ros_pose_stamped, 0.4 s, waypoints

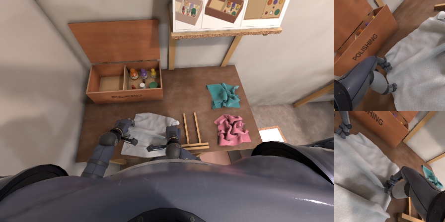R 292 -39 16, 3 0 -100, 99 -10 3, 0, tips 15 39 125, 24 50 126, 6 51 125, -10 43 56, -22 42 51. L 351 180 20, 2 0 -100, -96 27 -2, 45, tips 15 -17 125, 24 -77 126, 6 -77 125, -10 -40 66, -21 -39 60. Base. Head -6 66. Camera 109 -6 781, 41 -4 -91, -10 -100 0
right_pose: {position: {x: 0.2922, y: -0.0391, z: 0.0160}, orientation: {x: 0.740, y: 0.672, z: 0.010, w: 0.011}}
right_gripper: {position: 0.0000}
right_thumb: {thumb_x: 0.0149, thumb_y: 0.0387, thumb_z: 0.1250}
right_index: {index_x: 0.0236, index_y: 0.0504, index_z: 0.1257}
right_middle: {middle_x: 0.0058, middle_y: 0.0514, middle_z: 0.1254}
right_ring: {ring_x: -0.0098, ring_y: 0.0430, ring_z: 0.0556}
right_little: {little_x: -0.0217, little_y: 0.0419, little_z: 0.0507}
left_pose: {position: {x: 0.3512, y: 0.1799, z: 0.0205}, orientation: {x: -0.605, y: 0.796, z: -0.006, w: 0.005}}
left_gripper: {position: 0.0447}
left_thumb: {thumb_x: 0.0153, thumb_y: -0.0169, thumb_z: 0.1246}
left_index: {index_x: 0.0239, index_y: -0.0767, index_z: 0.1258}
left_middle: {middle_x: 0.0060, middle_y: -0.0765, middle_z: 0.1251}
left_ring: {ring_x: -0.0098, ring_y: -0.0399, ring_z: 0.0664}
left_little: {little_x: -0.0213, little_y: -0.0394, little_z: 0.0596}
base: {forward: 0.0000, left: 0.0000, turn_left: 0.000}
head: {pan: -0.100, tilt: 1.149}

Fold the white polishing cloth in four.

right_pose: {position: {x: 0.2919, y: -0.0399, z: 0.0140}, orientation: {x: 0.740, y: 0.672, z: 0.008, w: 0.011}}
right_thumb: {thumb_x: 0.0162, thumb_y: 0.0513, thumb_z: 0.1210}
right_index: {index_x: 0.0217, index_y: 0.0436, index_z: 0.1238}
right_middle: {middle_x: 0.0057, middle_y: 0.0470, middle_z: 0.1235}
right_ring: {ring_x: -0.0100, ring_y: 0.0427, ring_z: 0.0560}
right_little: {little_x: -0.0214, little_y: 0.0419, little_z: 0.0507}
left_pose: {position: {x: 0.3511, y: 0.1796, z: 0.0135}, orientation: {x: -0.605, y: 0.796, z: -0.006, w: 0.005}}
left_gripper: {position: 0.0428}
left_thumb: {thumb_x: 0.0153, thumb_y: -0.0188, thumb_z: 0.1245}
left_index: {index_x: 0.0239, index_y: -0.0742, index_z: 0.1258}
left_middle: {middle_x: 0.0060, middle_y: -0.0746, middle_z: 0.1251}
left_ring: {ring_x: -0.0099, ring_y: -0.0398, ring_z: 0.0664}
left_little: {little_x: -0.0211, little_y: -0.0395, little_z: 0.0596}
base: {forward: 0.0001, left: 0.0000, turn_left: 0.000}
